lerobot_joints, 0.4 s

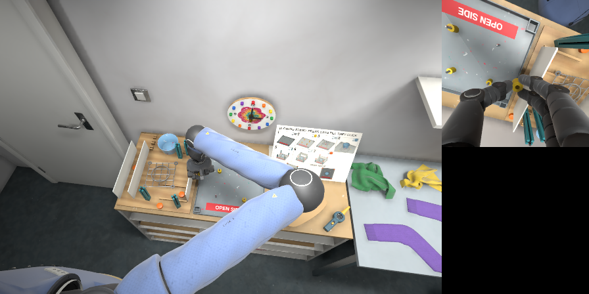R joints 97 55 -114 116 -68 -8 44, 671 -334 164, 9 3 -100, -26 97 0, 8, tips 0 -15 176, 15 15 178, -15 15 178. Torso joints 826. Base. Camera 131 -499 1312, 52 6 -85, 11 -99 0
{"j1.pos": 97.0, "j2.pos": 55.5, "j3.pos": -113.9, "j4.pos": 116.3, "j5.pos": -68.2, "j6.pos": -8.2, "j7.pos": 44.0, "grip.pos": 5, "thumb_x.pos": 0.0, "thumb_y.pos": -15.5, "thumb_z.pos": 176.0, "index_x.pos": 15.2, "index_y.pos": 15.2, "index_z.pos": 177.7, "middle_x.pos": -15.2, "middle_y.pos": 15.1, "middle_z.pos": 177.7, "t1.pos": 825.9, "forward.pos": 0.0, "left.pos": 0.0, "turn_left.pos": 0.0}

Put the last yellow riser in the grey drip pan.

{"j1.pos": 94.4, "j2.pos": 64.1, "j3.pos": -115.0, "j4.pos": 118.1, "j5.pos": -66.6, "j6.pos": -11.3, "j7.pos": 36.7, "grip.pos": 0, "thumb_x.pos": 0.0, "thumb_y.pos": -6.3, "thumb_z.pos": 172.3, "index_x.pos": 15.2, "index_y.pos": 7.1, "index_z.pos": 174.8, "middle_x.pos": -15.2, "middle_y.pos": 7.8, "middle_z.pos": 174.9, "t1.pos": 825.7, "forward.pos": 0.0, "left.pos": 0.0, "turn_left.pos": 0.0}
